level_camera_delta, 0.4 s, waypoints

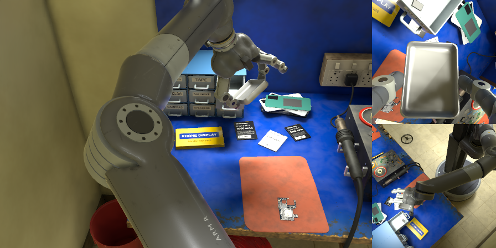R 139 550 809, 39 88 26, 73 -47 50, 75, tips 0 -54 176, 30 95 176, 0 44 178, -30 95 177. Camera 793, -3 64 77, 100 5 0

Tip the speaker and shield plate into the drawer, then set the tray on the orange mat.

R523541457521520540485t500512499i500500500m500485498r500500500
